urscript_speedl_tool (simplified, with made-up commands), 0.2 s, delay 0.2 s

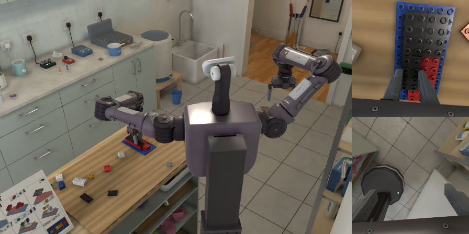R 526 935 1527, 0 100 0, 100 0 5, 110. L -236 1211 1538, 0 100 0, 65 0 76, 25. Base. Camera 1270, -1 56 83, 100 2 0

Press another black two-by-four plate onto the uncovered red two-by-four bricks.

right: speedl(in_tool([-0.003, 0.003, 0.000, 0.00, 0.00, 0.00]), a=5)
right: rq_move(0)
left: speedl(in_tool([0.000, -0.001, 0.039, 0.00, 0.00, 0.00]), a=5)
left: rq_move(255)
set_base([0.000, 0.000, 0.00])
